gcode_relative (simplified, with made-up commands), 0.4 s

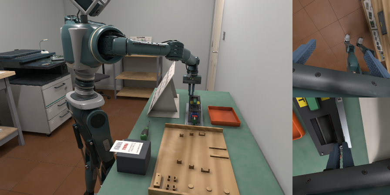R 559 -327 93, 0 0 -100, -62 78 0, 7. L 367 328 270, 0 0 -100, 0 -100 0, 110. Base. Camera -431 -1116 532, 58 74 -35, 78 -62 -1

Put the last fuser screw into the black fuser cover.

T1 G91 G1 X0.1 Y0.0 Z0.0 A-0.2 B0.2 C-0.6 S17.4
